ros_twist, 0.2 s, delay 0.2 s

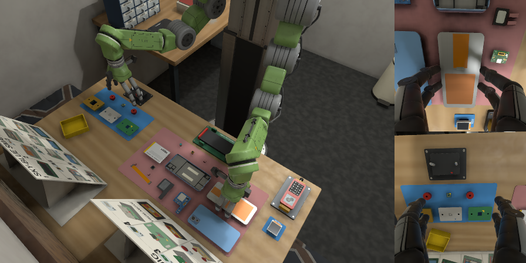R 425 -284 106, 0 0 -100, 0 100 0, 126, tips 18 -74 147, 18 74 147, -18 74 147, -18 -74 147. L 511 310 19, 0 0 -100, -100 0 0, 72, tips 18 44 147, 18 -45 147, -18 -44 147, -18 44 147. Base. Camera 894 444 889, -50 -37 -79, -61 79 1

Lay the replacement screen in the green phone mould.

right_twist: {linear: {x: 0.000, y: 0.000, z: 0.000}, angular: {x: 0.00, y: 0.00, z: 0.00}}
right_gripper: {position: 0.126}
right_thumb: {thumb_x: 0.000, thumb_y: 0.000, thumb_z: 0.000}
right_index: {index_x: 0.000, index_y: 0.000, index_z: 0.000}
right_middle: {middle_x: 0.000, middle_y: 0.000, middle_z: 0.000}
right_ring: {ring_x: 0.000, ring_y: 0.000, ring_z: 0.000}
left_twist: {linear: {x: -0.001, y: -0.002, z: 0.009}, angular: {x: 0.00, y: 0.00, z: 0.00}}
left_gripper: {position: 0.058}
left_thumb: {thumb_x: 0.000, thumb_y: 0.000, thumb_z: 0.000}
left_index: {index_x: 0.000, index_y: 0.000, index_z: 0.000}
left_middle: {middle_x: 0.000, middle_y: 0.000, middle_z: 0.000}
left_ring: {ring_x: 0.000, ring_y: 0.000, ring_z: 0.000}
cmd_vel: {linear: {x: 0.000, y: 0.000}, angular: {z: 0.00}}
